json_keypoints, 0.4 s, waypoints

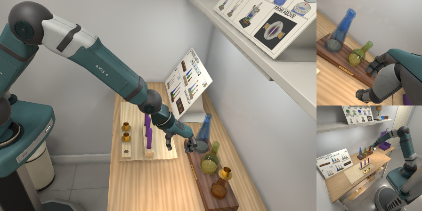R 652 120 195, 1 0 -100, 98 18 1, 45, tips 15 17 124, 22 77 125, 4 77 125. Base. Camera 634 -458 793, -10 80 -59, 98 17 7
{"arm": {"points": [651.7, 120.2, 314.9, 620.4, 114.2, 194.7, 684.4, 125.8, 195.0], "thumb": [15.3, 16.7, 124.1], "index": [21.5, 76.6, 124.8], "middle": [4.3, 77.0, 125.2]}, "base": [0.0, 0.0, 0.000]}

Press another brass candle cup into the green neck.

{"arm": {"points": [493.2, 168.1, 287.1, 462.2, 157.5, 167.1, 523.6, 179.2, 167.0], "thumb": [14.5, 16.7, 124.1], "index": [21.5, 76.7, 124.8], "middle": [4.4, 77.0, 125.1]}, "base": [0.1, 0.0, 0.000]}
